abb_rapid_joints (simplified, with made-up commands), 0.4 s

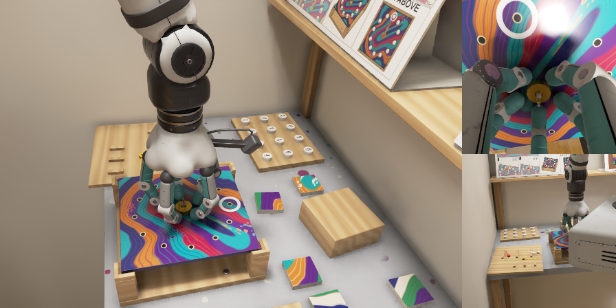R joints 45 31 126 0 23 169, 348 -293 80, 0 0 -100, -83 56 0, 34, tips 0 -26 147, 24 -8 147, 14 20 147, -15 20 147, -24 -7 147. Torso joints 787. Base. Camera -54 -497 510, 77 25 -59, 35 -94 5
MoveAbsJ [45.5,30.7,126.0,-0.4,23.2,168.7], v10, fine, tool0;
g_MoveTo 34.4;
Set_thumb [0.0,-25.7,146.8];
Set_index [23.9,-7.6,146.8];
Set_middle [14.5,20.1,146.7];
Set_ring [-14.8,20.2,146.5];
Set_little [-24.0,-7.5,146.8];
Set_torso [786.9];
Set_base [0.0,0.0,0.0];

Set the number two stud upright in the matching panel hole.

MoveAbsJ [44.5,27.1,125.4,-0.4,27.4,165.6], v80, fine, tool0;
g_MoveTo 33.5;
Set_thumb [0.0,-24.7,146.8];
Set_index [23.2,-7.5,146.7];
Set_middle [14.3,19.6,146.8];
Set_ring [-14.5,19.8,146.3];
Set_little [-23.3,-7.5,146.7];
Set_base [0.1,0.0,0.0];
